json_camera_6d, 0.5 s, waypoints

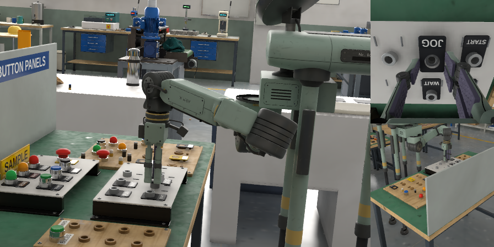R -84 137 1568, -6 98 21, -12 20 -97, 43. Base. Camera 532, 6 -98 -20
{"arm": {"position": [-0.084, 0.137, 1.568], "rotation": [0.992, 0.080, -0.102, -0.116, 0.199, -0.973], "gripper": 0.043}, "base": [0.000, 0.000, 0.000]}

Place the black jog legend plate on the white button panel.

{"arm": {"position": [-0.084, 0.140, 1.570], "rotation": [0.991, 0.081, -0.107, -0.121, 0.195, -0.973], "gripper": 0.034}, "base": [0.000, 0.000, 0.000]}
